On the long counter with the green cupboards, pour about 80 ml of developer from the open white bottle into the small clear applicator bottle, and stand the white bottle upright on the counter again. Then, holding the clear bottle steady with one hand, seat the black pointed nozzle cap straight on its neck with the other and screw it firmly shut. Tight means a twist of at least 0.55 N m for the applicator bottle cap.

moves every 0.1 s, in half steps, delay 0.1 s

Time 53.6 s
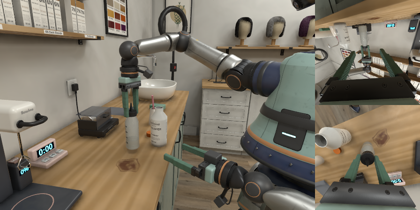C516 R476565435500600499442499419041e532497479 L519579387429500570430500429076e615578297

R461524549
R478532526
R490530511
R497520503
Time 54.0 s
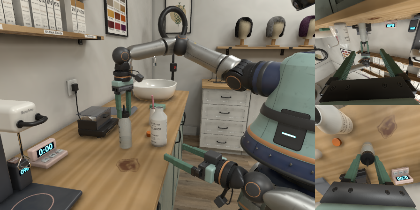C516 R470571442500600500442500419041e530500480 L519579387429500570430500429076e615578297

R500508500500500500500
hold
R500508500
hold
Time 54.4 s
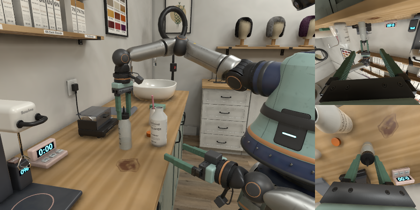C516 R470571442500600500442500418041e530500479 L519579387429500570430500429076e615578297

hold
R500508500500500500523
hold
L498500500
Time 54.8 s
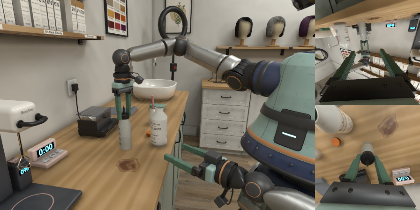C516 R470572442500600500442500418050e530500480 L519579387429500570430500429076e615578297

hold
hold
hold
R500494500
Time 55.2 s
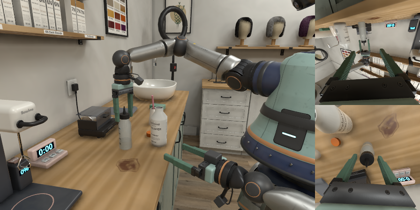C516 R470572442500600500442500418064e530500480 L519579387429500570430500429076e615578297

R500482500
R501464498
R503442497
R516436496
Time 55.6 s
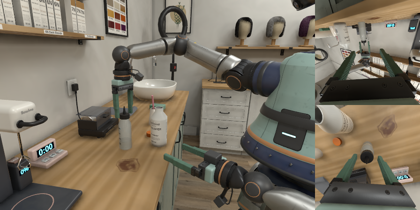C516 R471565442500600500442500418064e531498480 L519579387429500570430500429076e615578297

R533446494
R553464489
R565482488
R561492489
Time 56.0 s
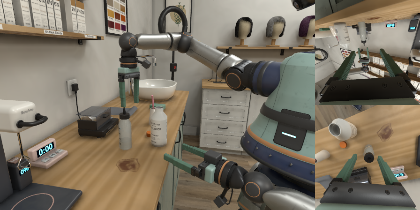C516 R481556440499600500442499418064e537497485 L519579387429500570430500429076e615578297

R545496491
R525500494
hold
hold
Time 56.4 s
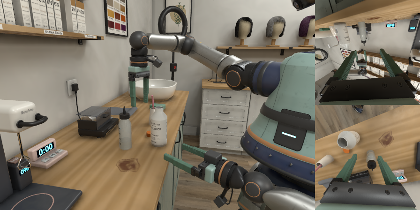C516 R488556438499600500442500418064e539499488 L519579387429500570430500429076e615578297

R500500502
hold
R500500500
hold
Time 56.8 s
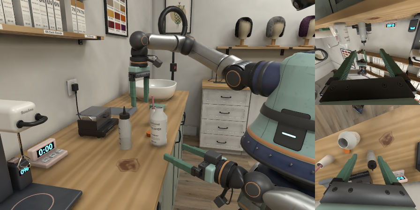C516 R488556438500600500442500418064e539499488 L519579387429500570430500429076e615578297

hold
hold
hold
hold
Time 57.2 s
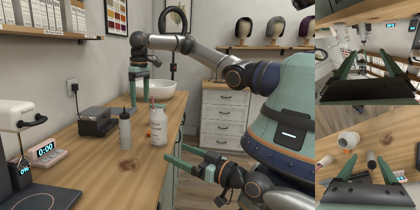C516 R488556438500600500442500418064e539499488 L519579387429500570430500429076e615578297

hold
hold
hold
hold
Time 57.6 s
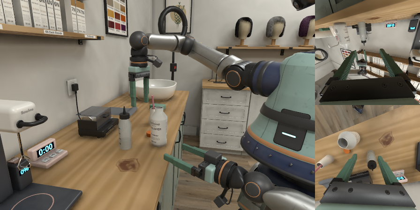C516 R488556438500600500442500418064e539499488 L519579387429500570430500429076e615578297

hold
hold
hold
hold
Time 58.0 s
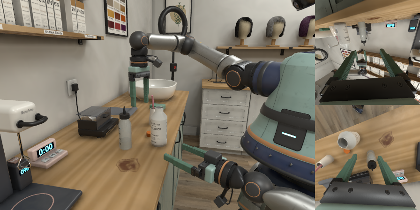C516 R488556438500600500442500418064e539499488 L519579387429500570430500429076e615578297

done
